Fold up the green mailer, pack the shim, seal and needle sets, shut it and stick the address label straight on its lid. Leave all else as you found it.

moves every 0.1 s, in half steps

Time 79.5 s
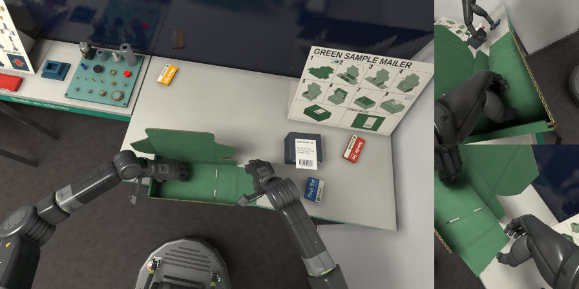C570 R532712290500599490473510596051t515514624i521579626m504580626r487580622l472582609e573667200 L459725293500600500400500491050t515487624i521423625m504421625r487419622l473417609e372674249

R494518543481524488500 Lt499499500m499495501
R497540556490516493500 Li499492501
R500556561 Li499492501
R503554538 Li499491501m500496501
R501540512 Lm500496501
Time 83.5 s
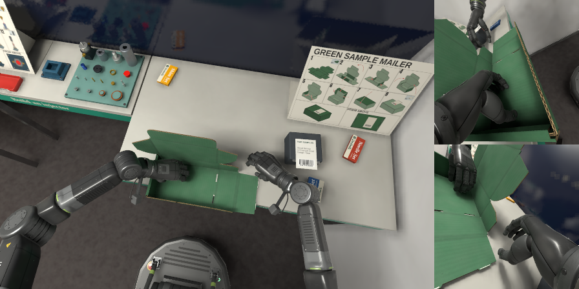C570 R535719301470592526440461570033t515524624i521571625m504574625r488572622l472574609e567677198 L460725293500600501400500491055t514490624i520421625m504417625r487419622l473417609e372674249

R504506517525476513500t500504500i500497500m500498500r500498500l500498500 Lt500487500m500508501
R495506517522476514500t501513497i500492498m500495499r500496500l500496500 Li500502501
R478506516520478513500t500502500i500497500m500496500 Lt501490500
R455504518515482511500t500501501i500497500m500496500r500495500l500495500 Lt501491499i501499500m499507500
R432504516509488508500m500496501e470510519 Lt501493499i501497500m499507500
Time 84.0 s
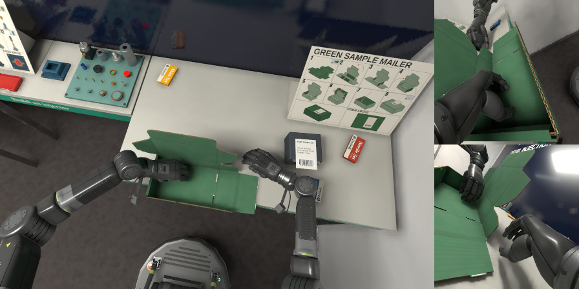C570 R529719306453581534435442549023t515529624i521566625m504568625r488567622l472569609e557682206 L459725293500600501400500491045t514482624i520423625m504421625r487419622l473417609e372674249

R433502512507494505500t500499500i501500500m500500501
R463500505t501511497i500494499m500497499 Lt501498500i501497501
R490500502t500502499i500499500m500499499 Lt501500501m500503501
Rt500509498i499496499m500496499 Lt501502501i501497501
Rt501514496i500494498m500495499 Lt501503501i500496501m500501501
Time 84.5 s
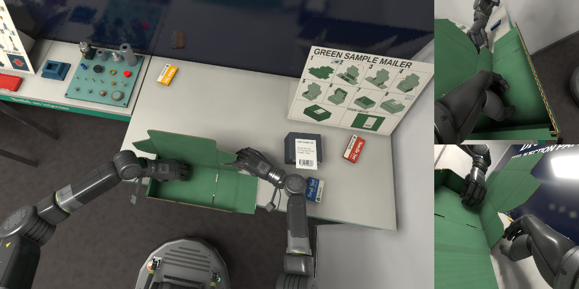C570 R522720307451580535435440546012t516536622i521562624m504564625r488565622l472567609e554683207 L459725293501600501400501491042t515480624i521422625m504423625r487419622l473417609e372674249

Rt501514496 Lt501504500m500500501
Rt499490503i500504502m500501501 Lt501506500i500495500m500499500
R500500500 Lt501507501i500494500m500498500
R502500501i500506502m500503501 Lt501508501i500493500m500497500
Rt500494501 Lt501509502m500497501
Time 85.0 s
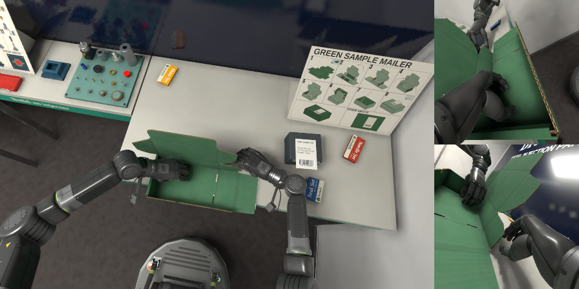C570 R522720307451580535435440546019t515530624i521564626m504564625r488565622l472567609e554683207 L459725293500600501400500491043t515480623i521422625m504423625r487419622l473417609e372674249

Lt501511502i500493501m500497501
Lt501512501m500496501
R496500498 Lt501514501i500493501m500495501
R489502471501498503500 Lt501515501i500492501
R480504437504496506500 Lt500514501m500495501
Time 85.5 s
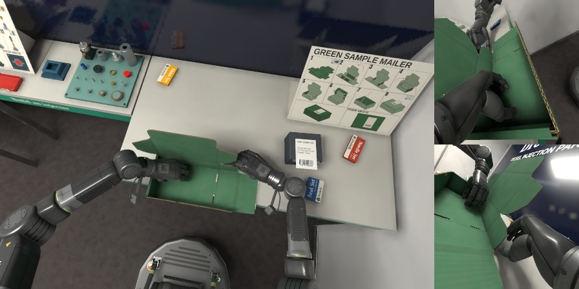C570 R521720302450579535435439545021t515529624i521565626m504565625r488565622l472567609e555684204 L459725293500600501400500491049t516485624i521422625m504420625r487419622l473417609e372674249

R473504418505496509500 Lt500513501i500491501
R466504418503496508500 Lt500512500
R452502429502498505500e514516428 Lt499510499i500491500
R437500444500502500500t500499500i500500499m500501500r500501500l500501500 Lt499507499i500490500
R428498466493502490500 Lt499503499
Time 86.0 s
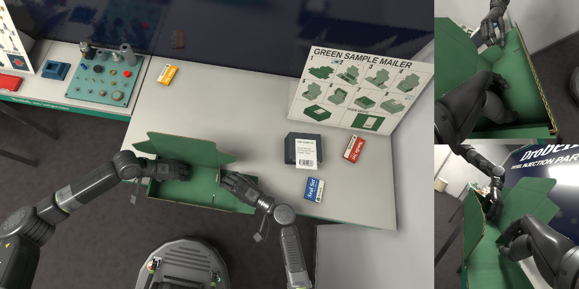C570 R508720283448577536437436544021t515529624i521564625m504565625r488565622l472568609e559690184 L459725293501600501400501491059t515494624i521421625m504419625r487419622l473417609e372674249

R428496486485500480500t500498500i501503500m500502500r500502500l500502500 Lt499500500
R436494502482498472500 Lt500499500
R443496510481496470500t500498500i500503500m500503500r500502500l500502500 Lt500498500i500490500
R447494516480494471500t500498500m500503500r500502500 Lt500497500
R449494521482494472500t500498500m500504500r500502500l500502500 Lt499496501m500500501
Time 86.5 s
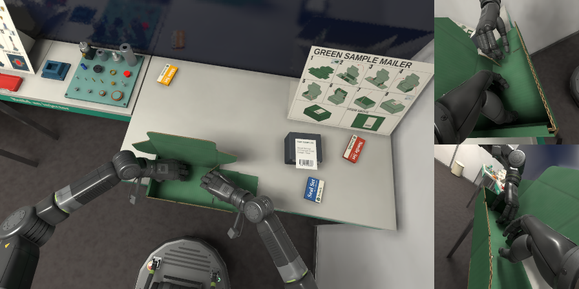C570 R492719284468593521422462550027t515526624i521568625m504568625r488568622l472570609e563683194 L459725293501600501400501491059t515493624i521420625m504417625r487419622l473417609e372674249

R455494528484490476500t500497500i500502500r500504500l500502500 Lt499495501
R464494532488490482500r500504500l500502500 Lt499494501m500501501
R479496523493492490500r500502500l500502500 Lt499492500i500495501m500502501
R494494508l500502500 Lt499491500
R523470493499494502500r500499500l500502500 Lt499490499i501496501
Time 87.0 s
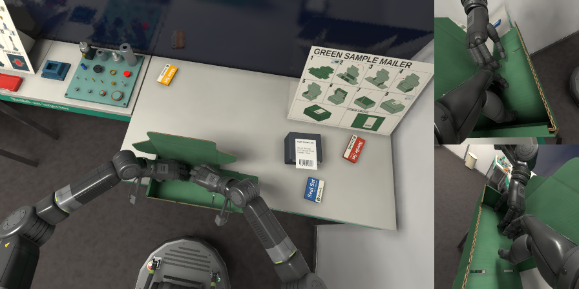C570 R486718288478597512415475547031t515524624i521570625m504570625r488571622l473572609e558680207 L459725293500600501400500491060t515492625i521417626m504418625r487419622l473417609e372674249

R547438483501488503500t500499500i500502500m500501500r500501500l500503500e542466488 Lt499490499i501497500
R556424477502486505500r500501500 Lt500490499m501503500
R551428472503488508500t500497500i500503500m500502500r500502500l500502500 Li500498500m500504500
R547452468504492515500t500496500i500503500m500503500r500503500l500502500
R543478466507496518500t500497500r500502500 Lt500493500i500499500
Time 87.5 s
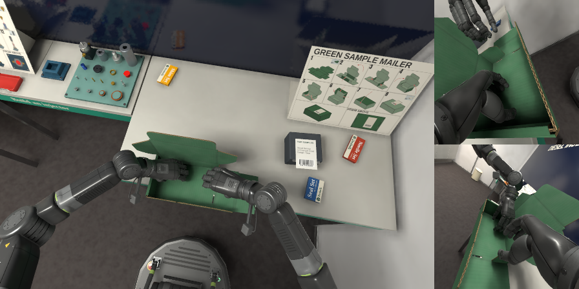C570 R500701280469594514414466537038t515520624i521573625m504573625r487574622l473576609e569672200 L459725293501600501400501491053t514486624i521417626m504419625r487419622l473417609e372674249

R543494466508500521500t500496500i500504500m500504500r500504500l500504500
R539500467508500521500t501498500i500502500m500502500r500502500l500502500 Lt501495500i500499500m500504500
R536502468508500521500t501495500i500505500m500505500r500505500l500505500 Li500500501
R532502466508500521500t500498500i500502500m500502500r500502500l500502500 Lm500504501
R525504463509502519500t500494500i500505500m500506500r500506500l500505500 Lt501497501
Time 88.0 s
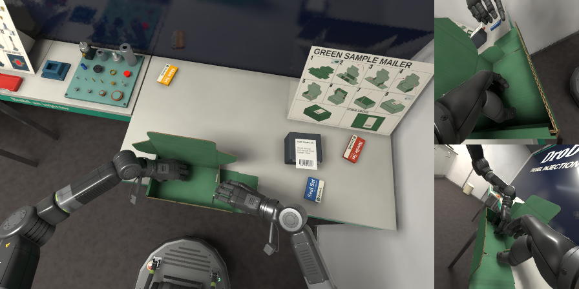C570 R509701270452585522422447534047t515516624i521578625m504578625r487578622l473581609e574675183 L459725293501600501400501491050t514485624i521418626m504421625r487419622l473417609e372674249

R518506460508504517500t500498500i500501500m500502500r500502500l500501500 Li501500500
R511510455508504517500t500494500i500506500m500506500r500506500l500505500 Lt502498501m500502500
R500514454510504517500t500498500i500502500m500501500r500501500l500501500 Li500501500
R492518459510504517500t500494500i500506500m500506500r500506500l500504500e492516444 Lt502499500m500501500
R482524470507504514500t500498500i500501500m500501500r500501500l500501500
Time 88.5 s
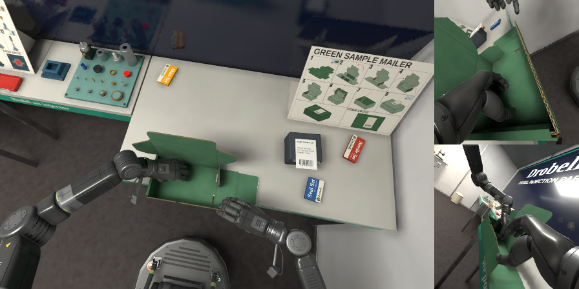C570 R509704258440574531433432531060t515510624i521584625m504584625r487585622l473586609e574678166 L459725293500600501400500491050t514485625i521419625m504421625r487419622l473417609e372674249

R469536495506504511500t500493500i500506500m500507500r500506500l500503500
R460544517505502509500t500495500r500505500l500502500 Lt503499500m501500500
R470532519 Lt503500500i500501500m500499500
R486512511l500503499
Rl500503499 Li500502500
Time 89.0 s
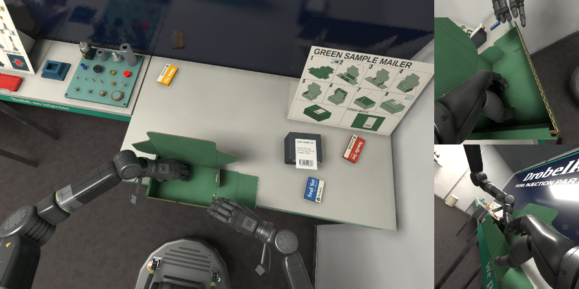C570 R503711260437570535437428530070t515504624i521589625m504590625r487590622l473590609e567686165 L459725293500600501400500491050t514485624i521418625m504421625r487419622l473417609e372674249

Lt503501501
R499500506499498502500 Lm500499501
R503500532497496501500 Lt504502501i500503500m500498501
R506498561497492501500
R498496575497486501500
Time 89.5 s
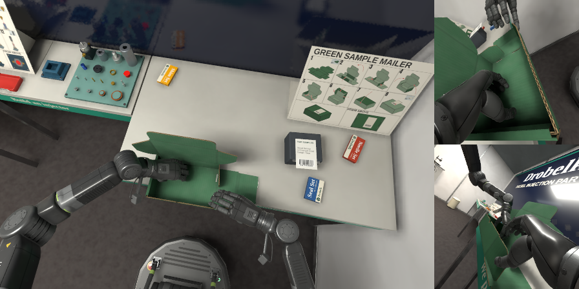C570 R504710268435569531437428528071t516504624i521589625m504590625r487590622l473592608e565687172 L459725293500600501400500491050t514485624i521419625m504421625r487419622l473417609e372674249

R482498575497484501500
R464500567498484499500e469500591 Lt504503500i500503500m500497500
R447500556498482499500e466498583 Lm500496500
R435498533500482500500t498501500e465500565 Lm500496501
R428496514500482500500 Lt504503501i500503501
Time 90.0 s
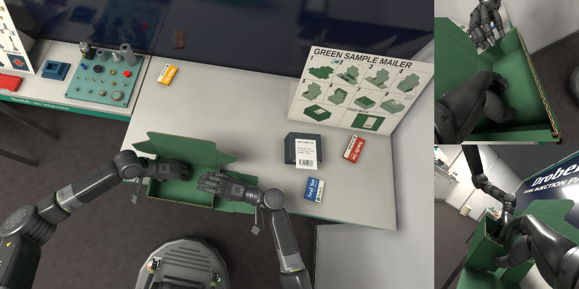C570 R493710280430569520434428519071t516503624i521589625m504590625r487590622l473592608e557688195 L460725293500600501400500491051t515486624i521419625m504420625r487419622l473417609e372674249

R434496495500486500500 Lm500497501
R441498481500488500500 Lt504503501i500503501
R451500472500492500500 Lm499497501
R462500472500494500500t500502500
R478500481
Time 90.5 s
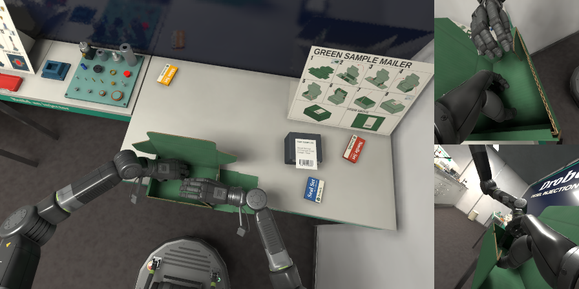C570 R479710275429569512432428512071t514503624i521589625m504590625r487590622l473592608e552690197 L460725293500600501400500491052t515486624i521420626m504419625r487419622l473417609e372674249

R495500496
R533494510498504499500 Lt505504500
R568486519498508499500t501502500m500499500r500499500 Lm500499501
R588484512500510500500t502501500e540478483 Lm500499500
R592488499501510498500i500499500l500499500 Li499503500
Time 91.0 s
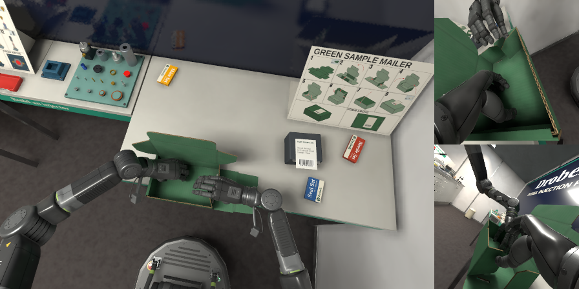C570 R493707277430570516432428516069t515505624i521589625m504589625r487590622l473592608e557688195 L460725293501600501400501492052t515486624i521420626m504419625r487419622l473417609e372674249

R590492483499510497500t501500500r500499500
R587494475499510497500t500501500i500498500m500498500r500498500l500499501
R587498475497508497500 Lm500500501
R587504477498506495500t500502500l500498501e536476463
R587514481498506495500t500501500i500499500m500499500r500499500l499499500e531476470 Lt504503501i500502500
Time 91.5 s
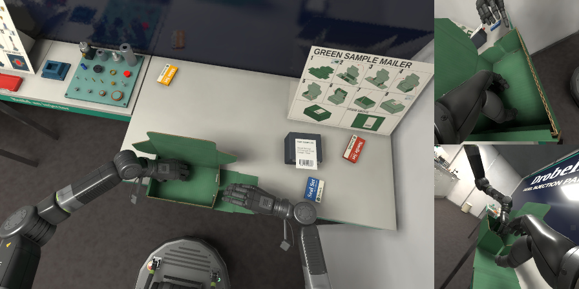C570 R517707270434572521431431522066t515507624i521587625m504587625r487588622l473589609e568682184 L460725293501600501400501492053t517488624i521420626m504419625r487419622l473417609e372674249

R588522484499506497500t500502500i500498500m500498500r500498500l499500500e522482479
R586526488499504497500t500504500i500497500m500499500l499500500 Lt502502501
R581528490498504495500t500501500i500499500m500499500l500501500 Lm500501500
R553518495 Lt501501500
R518508499
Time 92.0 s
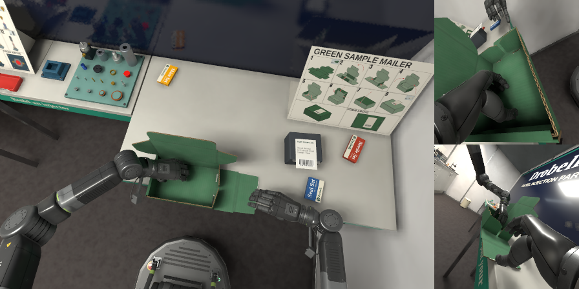C570 R537713266437574523430433525062t515509624i521585625m504586625r487586622l473588610e572679180 L460725293500600501400500491053t517488625i521420625m504419625r487419622l473417609e372674249

hold
Lt500500501i500501500
hold
hold
R495542502 Lm500502500
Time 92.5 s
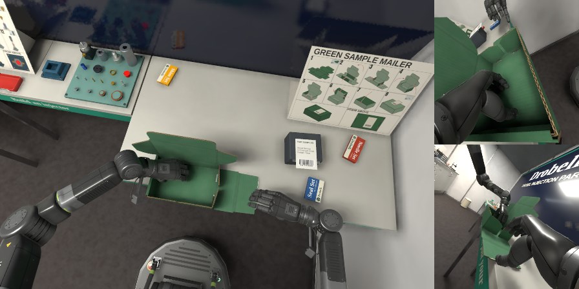C570 R537714267437574523430433525062t515508624i521585625m504586625r487586622l473588610e572679180 L460725293500600501400500491053t516487625i521420625m504418625r487419622l473417609e372674249

R489580504 Lt499500500
R471574507
R457542509 Lm501503501
R455506509e494506499
R462478507500500500500 Lt498499500
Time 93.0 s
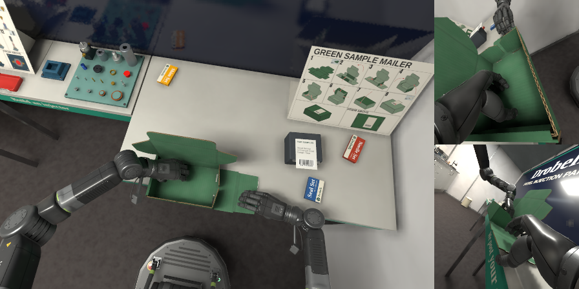C570 R529726268437574522430433525062t515508624i521585625m504586625r487586622l473588610e565685183 L460725293500600501400500491053t516488625i521420625m504418625r487419622l473417609e372674249

R478454506
R488440503501500503500 Lm501504500
R486428507 Lt497499499
R477422512500498504500
R467422516e515482506 Lt497498499
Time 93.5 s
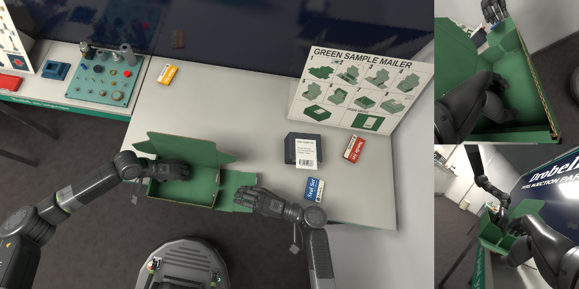C570 R523708270435572522432431524063t516507624i521585625m504586625r487586622l473588610e569681181 L460725293500600501400501491053t516488624i521420625m504420625r487419622l473417609e372674249

R457428518t499501500e513482510 Lt497498500
R450432520500498500500
R443438521t499503500 Lt497497501m500503501
R435448524501498498500
R427458523499498497500t499504500
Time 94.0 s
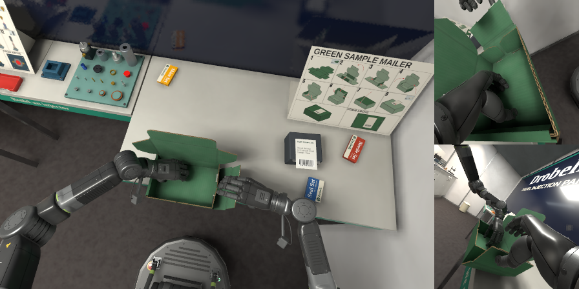C570 R508692274435573521431432523064t515507624i521585625m504586625r487586622l473588610e570678186 L460725293500600501400500491053t516487624i521420625m504420625r487419622l473417609e372674249

R422470525498498495500 Lt497497500
R420480524497500492500e486496542 Lt496497500
R415492524498500490500t499503501e484496546 Li501501501
R416504522498500490500e477500547
R421522520495500487500
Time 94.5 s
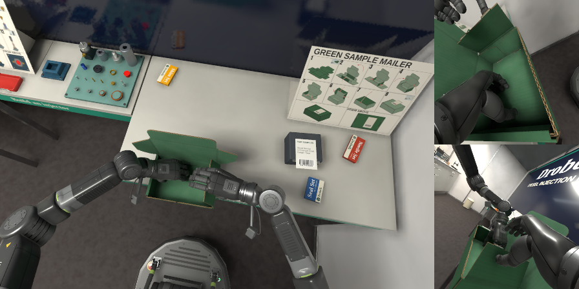C570 R487690280441579518425438524063t514507625i521585625m504586625r487586622l473588610e566678198 L460725293500600501400501491052t516487625i521420626m504420626r487419622l473417609e372674249

R436530516494500484500t500502500
R493506506498500490500 Lt496496500
R557472494501500498500t501504500 Lm499503500
R591456487501500503500 Li501501500
R596456485500500504500
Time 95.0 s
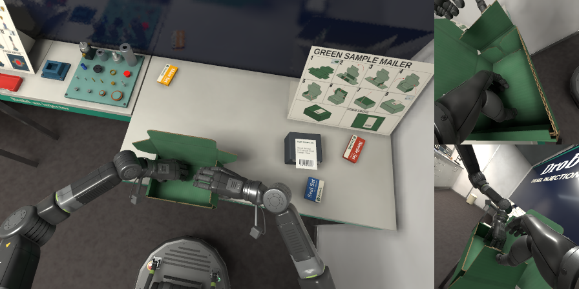C570 R495686278445582517422443525060t515510625i521585625m504586625r487586622l473588610e568674199 L459725293500600501400500491052t516487625i521420626m504420626r487419622l473417609e372674249

R598470486500500504500t500500499e537474460 Lt495497499
R600488487500500504500e533476460 Li502501500
R600508487t500498499e526484461 Lm500502500
R598524486t500498500e520490465 Li502501500
R593538486499498502500e512496473
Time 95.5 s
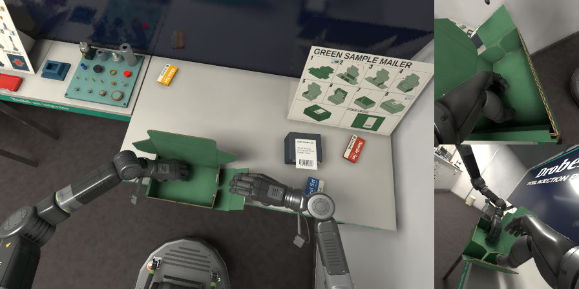C570 R522686274443580518424440525062t515509624i521585625m504586625r487586622l473588610e576669188 L460725293501600501400501491050t513486624i521420625m504420625r487419622l473417609e372674249

R586552488 Lt499498500
R575568489500500500500
R563578491 Lm500501500
R539588495 Lt500499501
R517590501
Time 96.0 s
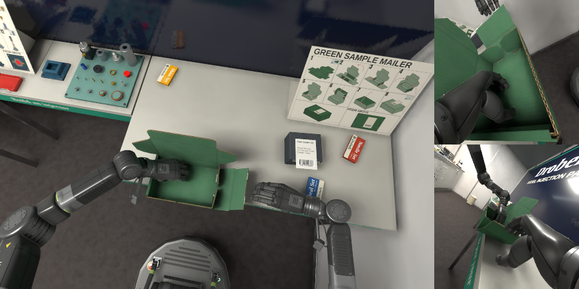C570 R539704271442579518424439524062t515508624i521585625m504586625r487586622l473588610e575673185 L459725293501600501400501491050t513485624i521419625m504421625r487419622l473417609e372674249

R504560502 Lt501500501i501502500
Lm500500501
hold
R497498503 Lt501501500
Lt502501500
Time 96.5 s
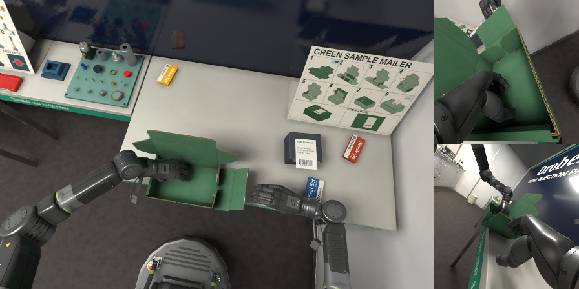C570 R539712270442580518424440524062t515508624i521585625m504586625r487586622l473588610e572676186 L459725293500600501400500491050t513485624i522419625m504421625r487419622l473417609e372674249

Lt502502500m500499500
Lt502502501
R498498504 Li500502501m499498501
Lt503502501
Li500503501
Lt503503501m500497501
hold
R479492508500498500500e500496504 Lt504503500i500502500
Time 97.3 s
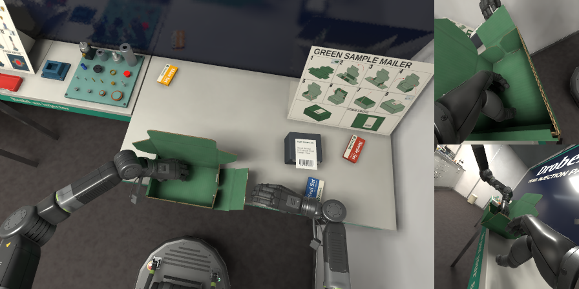C570 R539711271443580518424440524062t515508624i521585625m504586625r487586622l473588610e572676186 L460725293500600501400500491050t514485625i522420626m504420626r487419622l473417609e372674249

R447480516501496503500e497500512 Lt504504500m500497500
R422468523501494503500 Li499502500
R414466521 Li499502500
R413466519500498500500 Lt505504501
R412472516
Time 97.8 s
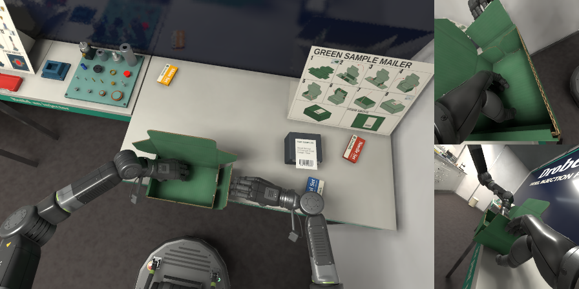C570 R521704275441579516424439521062t515508624i521585625m504586625r487586622l473588610e570677190 L460725293500600501400500491051t514486624i521420625m504419625r487419622l473417609e372674249

R410482515499500497500 Lt505505501
R408494516499500493500m501500500e485506524
R415510515496500485500 Lt506505500
R424526515493500475500
R442534512492500468500l499502499 Lm501498500
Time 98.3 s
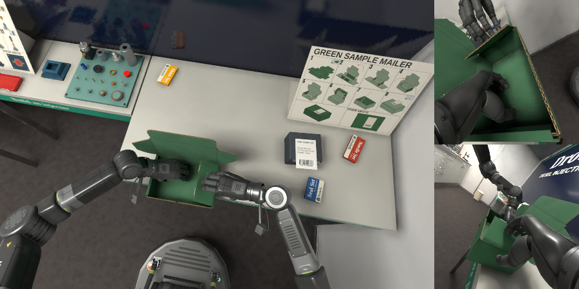C570 R497706279453587513416451523061t515508624i521584625m505585625r487586622l473588610e566678198 L460725293500600501400500492053t516488624i521420625m504419625r487419622l473417609e372674249

R463536510491498466500i500502501m499500500
R481532509492498464500t500502500i500498500r500497500l500497500 Lm501499501
R488528508492498464500t501509500i500494500m500499500
R495520507492500468500t501518499i500489499m500496500r500495500l500494500 Lt502501501
R498516504493500475500t502530494i499484498m500491499 Lt501500501m500500501
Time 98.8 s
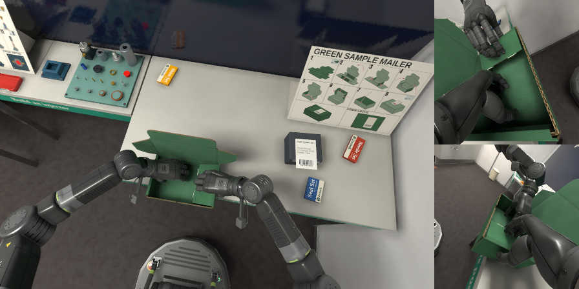C570 R494713281482598505405481525049t516517624i521579625m504583625r487582622l473583609e564673208 L460725293500600501400501491055t518489624i521420625m504418625r487419622l473417609e372674249

R501512503495500481500t502527494i499486498r500495500l500495500
R498512504496500485500t501520496i500490499 Lt500499500
R497510503497500488500t501522494i500487498m500492499r500494500l500494500 Lm500501501
R495512502496498489500t501522494i500486497m500492499r500492500l500492500 Lt499498500
R495512502497498492500t501522494i500487497m500492499r500492500l500493500 Lt499497500i500501500
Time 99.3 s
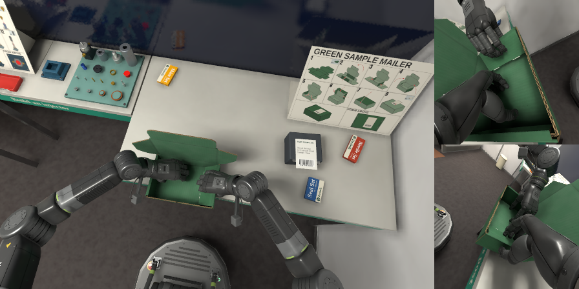C570 R496715280494600502403494525028t516527622i521568624m504572624r487574622l473576609e563671211 L460725293500600501400501491055t517490624i521420625m504419625r487419622l473417609e372674249

Rt500514497i500494499m500498500r500494500l500495500 Lt498497500
Rt499507499i500499500m500501501 Lt498496500
Rt498502500i500501500m500503501
Rt498500501i500503501m500503501 Lt497495500
Rt499499501i500504502 Lm500502500
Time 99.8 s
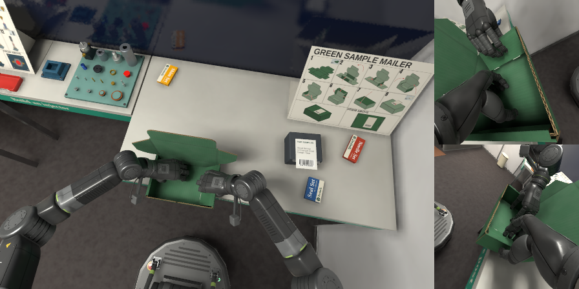C570 R496716280496600501403496525031t515524624i521569624m504572624r487569622l473571609e562670212 L459725293500600501400500491055t517489624i521419625m504418625r487419622l473417609e372674249

Rt499500500i500503501m500502501 Lt497494500
Rt501500500
Rt501500500i500501500 Lt496494500m500504501
R498512504498498499500
R499526508497496497500t500500501m500499500l500502500 Li501502501m500505501
